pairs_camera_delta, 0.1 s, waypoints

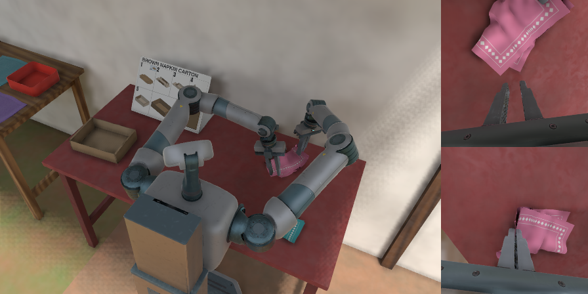R 380 24 1836, -15 75 64, -85 23 -47, 2. L 247 114 1739, 23 76 60, 92 3 -40, 24. Base. Camera 2158, 2 -71 -70

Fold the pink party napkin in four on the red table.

R: position x=-2 y=-1 z=+0 grip=+3 | L: position x=+0 y=+0 z=+0 | base forward=+0 left=+0 turn_left=+0.0
